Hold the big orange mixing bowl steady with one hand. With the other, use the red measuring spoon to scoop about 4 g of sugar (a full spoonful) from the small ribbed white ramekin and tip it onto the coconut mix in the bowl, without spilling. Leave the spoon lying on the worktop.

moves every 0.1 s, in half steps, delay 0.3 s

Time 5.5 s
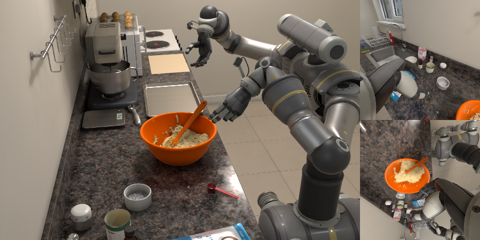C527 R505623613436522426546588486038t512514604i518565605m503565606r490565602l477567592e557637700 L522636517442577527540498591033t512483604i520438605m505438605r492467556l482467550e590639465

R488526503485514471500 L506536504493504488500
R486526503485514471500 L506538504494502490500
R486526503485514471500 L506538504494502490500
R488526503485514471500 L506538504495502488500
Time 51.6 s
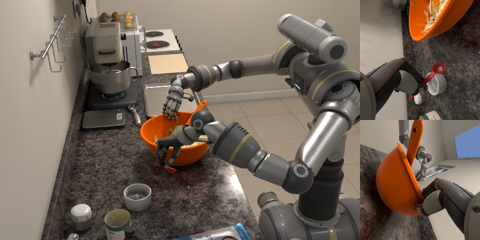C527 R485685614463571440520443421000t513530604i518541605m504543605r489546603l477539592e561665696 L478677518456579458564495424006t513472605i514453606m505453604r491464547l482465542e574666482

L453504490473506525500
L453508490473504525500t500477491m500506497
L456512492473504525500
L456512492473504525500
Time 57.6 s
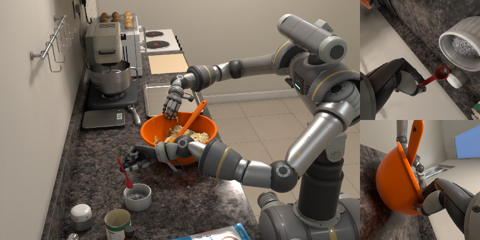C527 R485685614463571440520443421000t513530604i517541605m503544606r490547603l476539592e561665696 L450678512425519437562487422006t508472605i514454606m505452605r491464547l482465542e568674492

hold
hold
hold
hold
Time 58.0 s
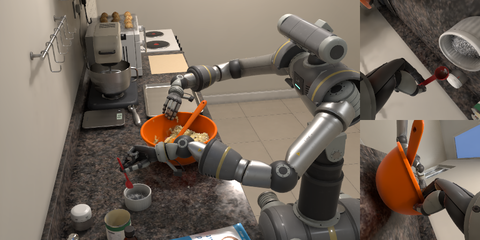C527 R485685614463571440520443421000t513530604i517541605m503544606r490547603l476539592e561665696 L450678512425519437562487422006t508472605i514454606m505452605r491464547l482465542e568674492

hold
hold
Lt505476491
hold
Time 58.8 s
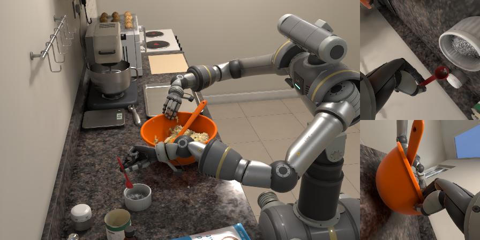C527 R485685614463571440520443421000t513530604i517541605m503544606r490547603l476539592e561665696 L450678512425519437562487422006t509472605i514454606m505452605r491464547l482465542e568674492

hold
hold
hold
hold
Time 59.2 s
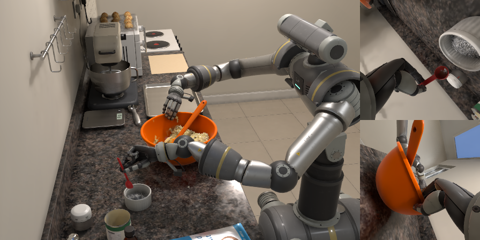C527 R485685614463571440520443421000t513530604i517541605m503544606r490547603l476539592e561665696 L450678512425519437562487422006t509472605i514454606m505452605r491464547l482465542e568674492

hold
hold
hold
hold
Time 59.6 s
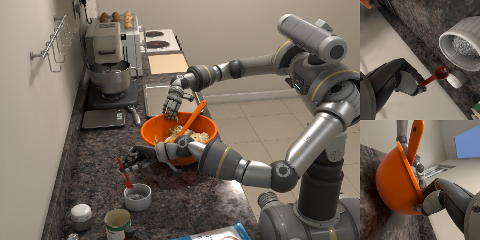C527 R485685614463571440520443421000t513530604i517541605m503544606r490547603l476539592e561665696 L450678512425519437562487422006t509472605i514454606m505452605r491464547l482465542e568674492

hold
hold
hold
hold
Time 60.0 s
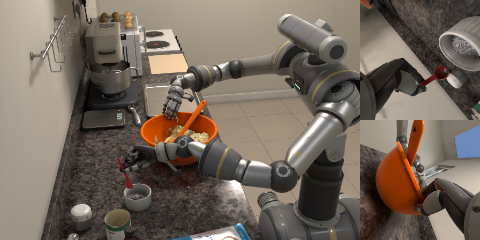C527 R485685614463571440520443421000t513530604i517541605m503544606r490547603l476539592e561665696 L450678512425519437562487422006t509472605i514454606m505452605r491464547l482465542e568674492

hold
hold
Rt502509497i500497499m501496498l502499499
hold
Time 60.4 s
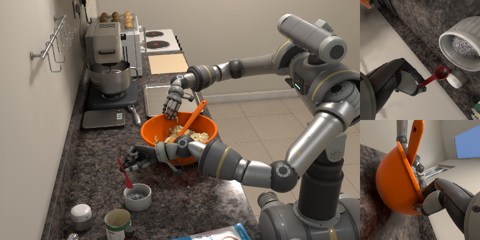C527 R485685614463571440520443421000t513530604i517541605m503544606r490547603l476539592e561665696 L450678512425519437562487422006t509472605i514454606m505452605r491464547l482465542e568674492

hold
hold
hold
hold
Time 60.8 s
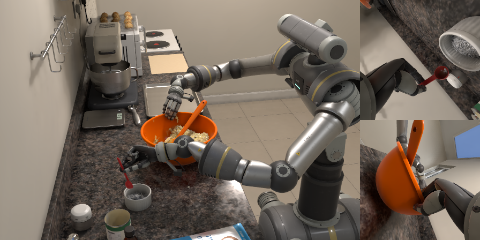C527 R485685614463571440520443421000t513530604i518541605m504543606r490547603l477539591e561665696 L450678512425519437562487422006t509472605i514454606m505452605r491464547l482465542e568674492

hold
Rl501500500
hold
hold
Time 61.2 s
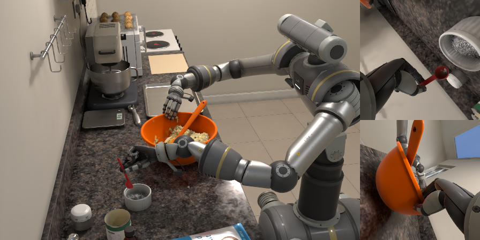C527 R485685614463571440520443421000t513530604i518541605m504543606r490547603l477539591e561665696 L450678512425519437562487422006t509472605i514454606m505452605r491464547l482465542e568674492

hold
hold
hold
hold
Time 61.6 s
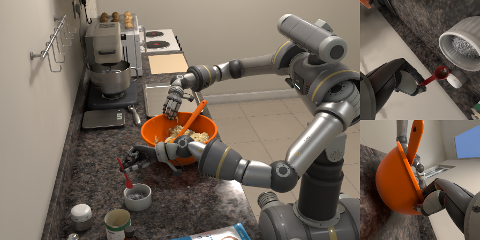C527 R485685614463571440520443421000t513530604i518541605m504543606r490547603l477539591e561665696 L450678512425519437562487422006t509472605i514454606m505452605r491464547l482465542e568674492

hold
hold
hold
hold
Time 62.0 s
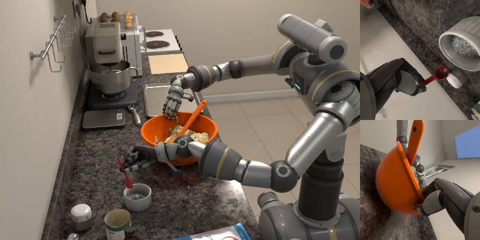C527 R485685614463571440520443421000t513530604i518541605m504543606r490547603l477539591e561665696 L450678512425519437562487422006t509472605i514454606m505452605r491464547l482465542e568674492

hold
hold
hold
hold
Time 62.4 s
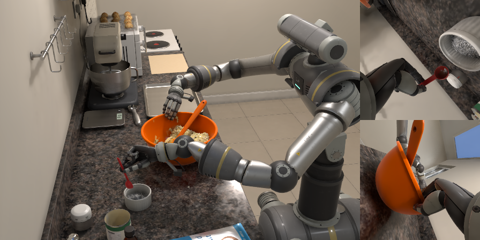C527 R485685614463571440520443421000t513530604i518541605m504543606r490547603l477539591e561665696 L450678512425519437562487422006t509472605i514454606m505452605r491464547l482465542e568674492

hold
hold
hold
hold
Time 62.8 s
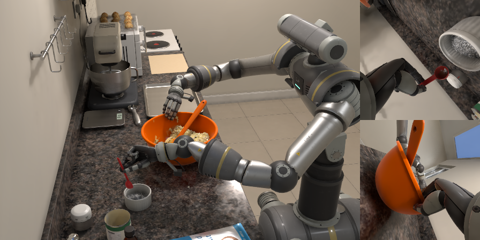C527 R485685614463571440520443421000t513530604i518541605m504543606r490547603l477539591e561665696 L450678512425519437562487422006t509472605i514454606m505452605r491464547l482465542e568674492

hold
hold
Rr500496498l499500500
hold
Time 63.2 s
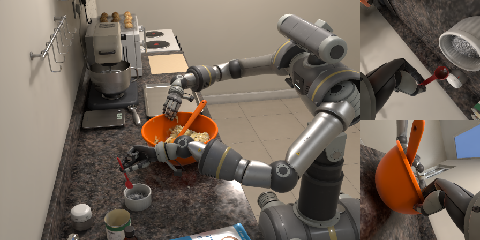C527 R485685614464571440520443421000t513530604i518541605m504543606r490547603l477539591e561665696 L450678512425519437562487422006t509472605i514454606m505452605r491464547l482465542e568674492

hold
Rl501499500
hold
hold
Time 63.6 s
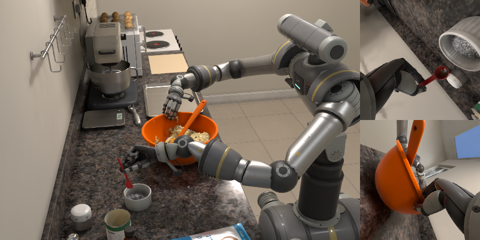C527 R485685614464571440520443421000t512530604i518541605m504543606r489547603l476540591e561665696 L450678512425519437562487422006t509472605i514454606m505452605r491464547l482465542e568674492

hold
Lt505476490
hold
hold
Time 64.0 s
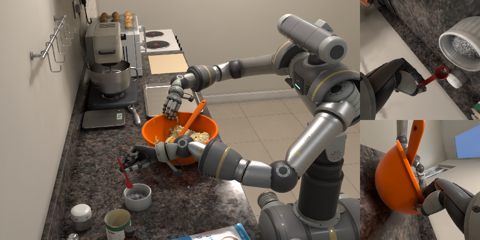C527 R485685614464571440520443421000t512530604i518541605m504543606r489547603l476539591e561665696 L450678512425519437562487422006t509472605i514454606m505452605r491464547l482465542e568674492

hold
hold
hold
hold
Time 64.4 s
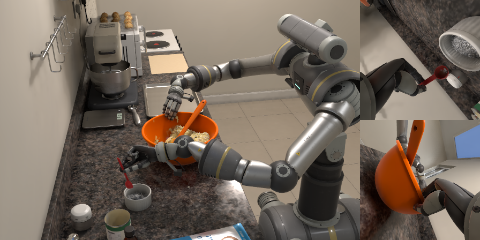C527 R485685614464571440520443421000t512530604i518541605m504543606r489547603l477539591e561665696 L450678512425519437562487422006t509472605i514454606m505452605r491464547l482465542e568674492

hold
hold
hold
hold
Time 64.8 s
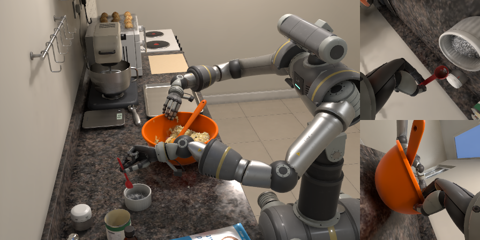C527 R485685614464571440520443421000t512530604i518541605m504543606r489547602l477539591e561665696 L450678512425519437562487422006t509472605i514454606m505452605r491464547l482465542e568674492

hold
hold
hold
hold
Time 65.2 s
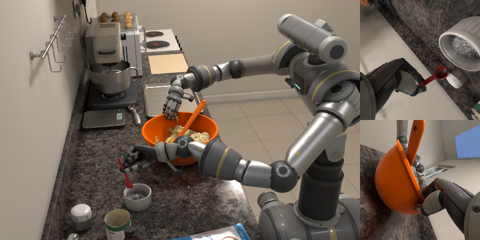C527 R485685614463571440520443421000t512530604i518541605m504543606r489547602l477539591e561665696 L450678512425519437562487422006t509472605i514454606m505452605r491464547l482465542e568674492

hold
hold
hold
hold
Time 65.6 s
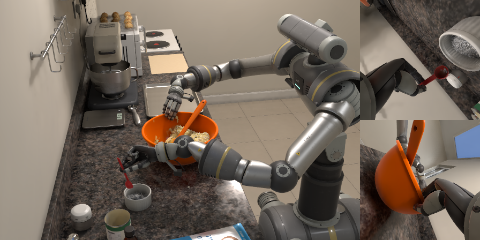C527 R485685614463571440520443421000t512530604i518541605m504543606r489547602l477539591e561665696 L450678512425519437562487422006t509472605i514454606m505452605r491464547l482465542e568674492

hold
hold
hold
hold
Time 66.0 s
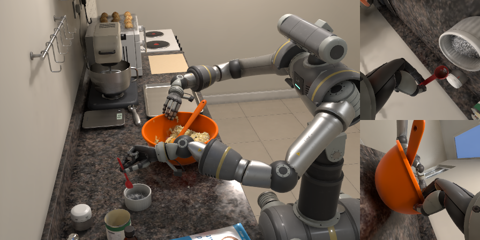C527 R485685614463571440520443421000t512530604i518541605m504543606r489547602l477539591e561665696 L450678512425519437562487422006t509472605i514454606m505452605r491464547l482465542e568674492

hold
hold
hold
hold
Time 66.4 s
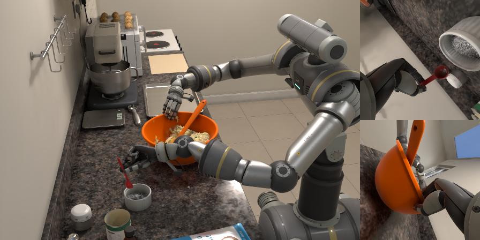C527 R485685614463571440520443421000t512530604i518541605m504543606r489547602l477539591e561665696 L450678512425519437562487422006t509472605i514454606m505452605r491464547l482465542e568674492

hold
hold
hold
hold
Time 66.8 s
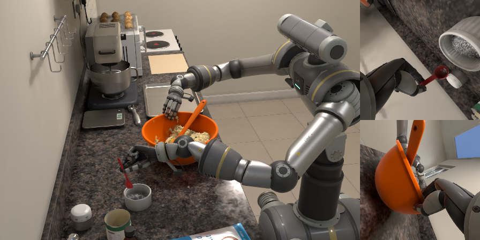C527 R485685614463571440520443421000t512530604i518541605m504543606r489547602l477539591e561665696 L450678512425519437562487422006t509472605i514454606m505452605r491464547l482465542e568674492

hold
hold
hold
hold
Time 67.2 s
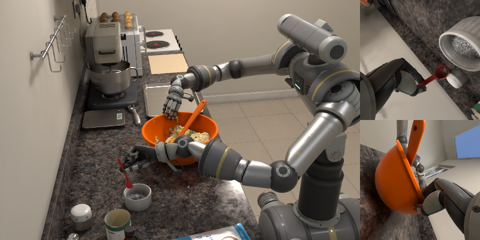C527 R485685614463571440520443421000t512530604i518541605m504543606r489547602l477539591e561665696 L450678512425519437562487422006t509472605i514454606m505452605r491464547l482465542e568674492

hold
hold
hold
hold
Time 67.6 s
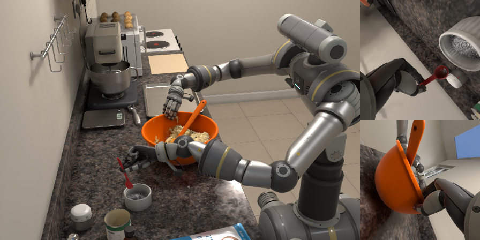C527 R485685614463571440520443421000t512530604i518541605m504543606r489547602l477539591e561665696 L450678512425519437562487422006t509472605i514454606m505452605r491464547l482465542e568674492

L504502498500506498500
L508506498500512496500
L514514495500520494500
L518526495500526492500
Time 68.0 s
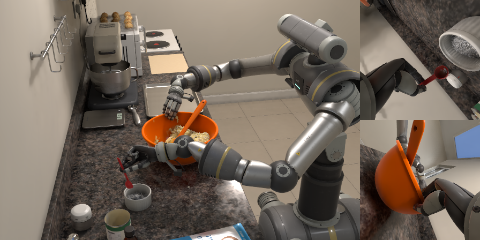C527 R485685614464571440520443421000t512530604i518541605m504543606r489547602l477539591e561665696 L450678512424519437561487422006t509472605i514454606m505452605r491464547l482465542e569673491

L516538495500522496500
L510546498498514502500
L506546502496506506500
L504534502
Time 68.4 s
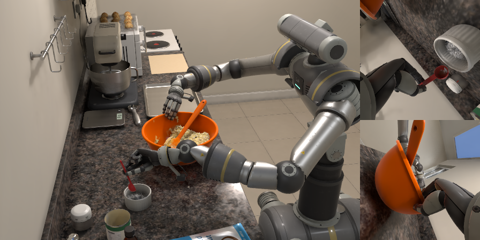C527 R485685614463571440520443421000t512530604i518541605m504543606r489547602l477539591e561665696 L453682511417522449548484414006t509472605i514454606m505452605r491464547l482465542e573669485

L502526500
L502520498500496500500
L506514500502488496500
L508506502506480490500
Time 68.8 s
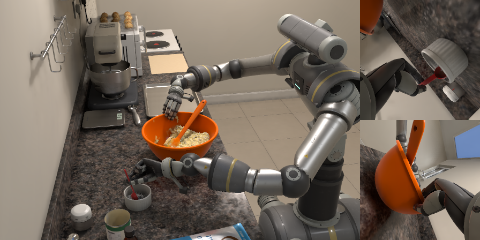C527 R485685614463571440520443421000t512530604i518541605m504543606r489547602l477539591e561665696 L455691511414519453545484412006t509472605i514454606m505452605r491464547l482465542e575674486

Rt503510498m500495498l502499499 L508502502507474488500
L506502502508470490500
L504502506506466492500
Rt503510497l501500500 L504502508506464494500e478516539
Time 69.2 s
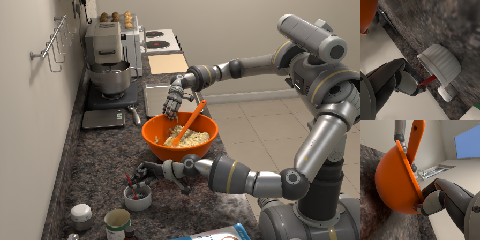C527 R485685614463571440520443421000t512530604i518541605m504543606r489547602l477539591e561665696 L456693511422525442555484418006t509472605i514454606m505452605r491464547l482465542e575678489

L502502510504472496500
L501500512506482494500
L499500514510498490500
Rm500495497l499500500 L497502514513510487500
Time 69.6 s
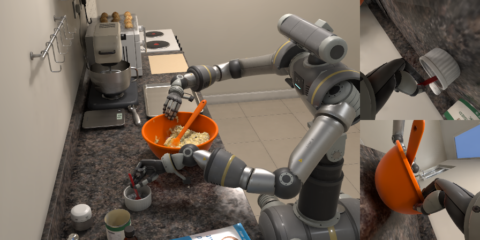C527 R485685614464571440520443421000t513530605i518541605m503543606r489547602l477539591e561665696 L458693512439531427572484433006t508472604i514454606m505452605r491464547l482465542e571682497

L494504508517516483500
L492502502521518479500
L492502496523512475500
L490500494525506473500
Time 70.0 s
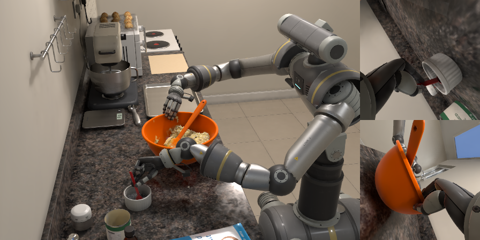C527 R485685614464571440520443421000t513530605i518541605m503543606r489547602l477539591e561665696 L458694515441542431569483430006t507472604i514454606m505452605r491464547l482465542e569679497

L490502492525502473500
L490502490525500473500t510478492
L490500490525500473500t505486495i503510496m500503498
L490496490525500473500t504489496i503507497m500501499
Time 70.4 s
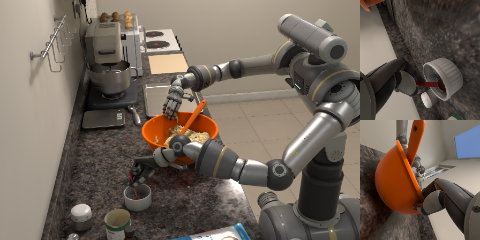C527 R485685614464571440520443421000t513530605i518541605m503543606r489547602l477539591e561665696 L456695515446563445561484422003t505470603i514454606m505454604r491464547l482465542e564672497

L490492490525500473500i502505498m500502499
L490486492521500477500t506491497i500501500
L490478492511500485500i499502499
L488470493t504495499i499502500m500503499
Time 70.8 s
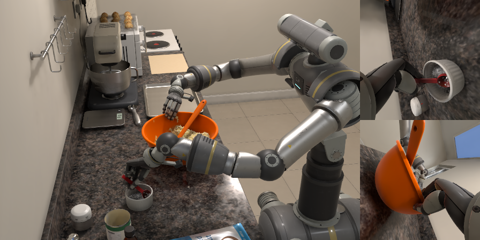C527 R485685614463571440520443421000t513530605i518541605m503543606r489547602l477539591e561665696 L454695513463584460557487419000t508463602i519462603m505455604r491464547l482465542e557665502

L490470494498500502500t503497500i499501500m500502500
L494478496496500506500m500502499
L496488496t503495499i499503499m500504499
Lt504494498i500503499
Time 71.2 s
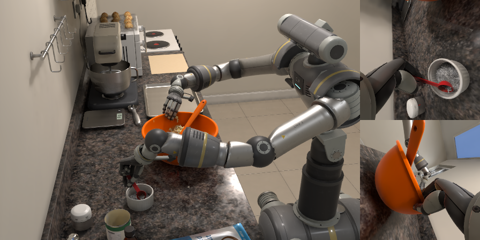C527 R485685614463571440520443421000t513530605i518541605m503543606r489547602l477539591e561665696 L452690512469588465556487418000t510463602i519461605m505454604r491464547l482465542e553658505

Lt504493498
L500500500i499504498m499504498
Lt504492497
Lm499505498
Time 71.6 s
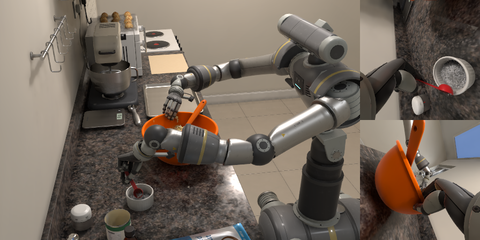C527 R485685614464571440520443421000t513530605i518541605m503543606r489547602l477539591e561665696 L451688511467587464557488419000t510463603i519462604m506455605r491464547l482465542e553658505

hold
hold
Lt503495498i499503499m500504498
Rl499501500
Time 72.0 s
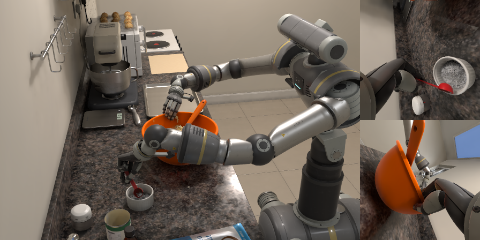C527 R485685614464571440520443421000t513530605i518541605m503543606r489547602l477539591e561665696 L451688511467587464557488419000t510462603i519462604m505455605r491464547l482465542e553658505

hold
hold
Rr500497499l501501501 Lt503494498
Lt503493498
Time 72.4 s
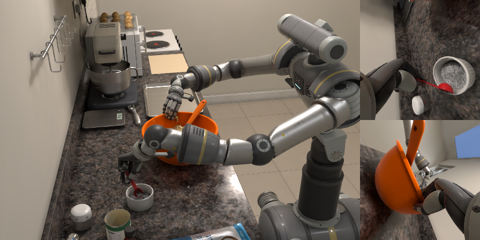C527 R485685614464571440520443421000t513530605i518541605m503543606r489547602l476539591e561665696 L451688511467587464557488419000t510463603i519461604m505455605r491464547l482465542e553658505

hold
Lm500504498
Lt504492497i499504498
hold
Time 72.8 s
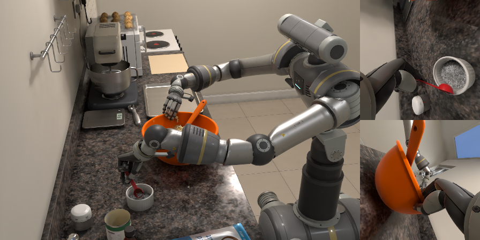C527 R485685614464571440520443421000t512530605i518541605m503543606r489547603l477541592e561665696 L451688511467587464557488419000t510463603i519462604m505455605r491464547l482465542e553658505

Lt504491497m500505498
Rr501496498l499499500
hold
Lt503495498i498503499m499504498
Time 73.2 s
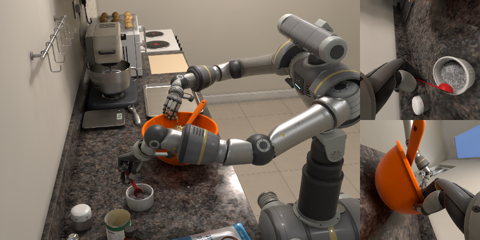C527 R485685614464571440520443421000t512530605i518541605m503543606r489547603l477541592e561665696 L451688511467587464557488419000t511462603i520462604m505455605r491464547l482465542e553658505

hold
hold
hold
Lt503494498
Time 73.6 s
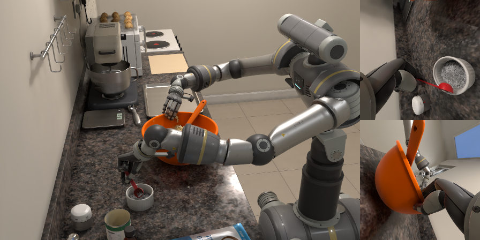C527 R485685614464571440520443421000t513530605i518541605m503543606r489547602l476540592e561665696 L451688511467587464557488419000t511462603i520461604m505455605r491464547l482465542e553658505

Lt503493498
Lm500504498
Lt503492497i499504498
Lm500505498
